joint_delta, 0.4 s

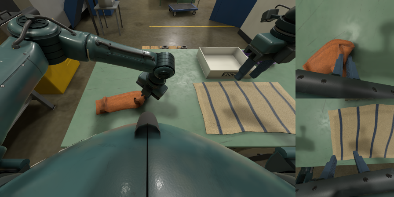R joints 110 73 -93 118 -77 101 37, 371 -318 1020, 1 0 -100, 17 -99 0, 45. L joints 93 6 -105 98 80 -92 59, 411 11 858, 19 29 -94, -53 -78 -34, 10. Torso joints 348. Base. Head 0 54. Camera 102 0 1266, 58 0 -81, 0 -100 0

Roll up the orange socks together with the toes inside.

R499500499501499499500500 L455695599555587628493495 T501 B500500500
